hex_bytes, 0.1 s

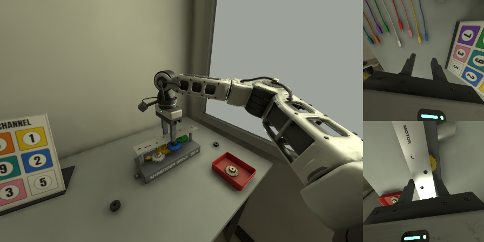R -49 276 403, 0 100 -1, -61 1 79, 47. L -479 230 56, -1 100 -1, -24 0 97, 40. Base. Camera 412, 0 47 88, 100 0 0

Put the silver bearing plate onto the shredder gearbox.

8058087FE800800800A94800800800800800800A21800800800
